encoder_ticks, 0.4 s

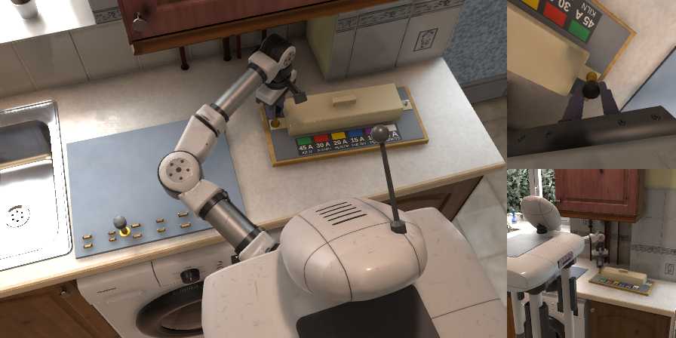R joints -36 99 79 94 80 100 84, 757 -105 94, 1 0 -100, -59 81 -1, 28. Torso joints 614. Base. Camera -58 200 1252, 49 -14 -86, -30 -95 -1
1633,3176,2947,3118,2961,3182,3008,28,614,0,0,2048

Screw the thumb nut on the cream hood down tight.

1633,3175,2946,3120,2961,3184,3029,43,614,0,0,2048
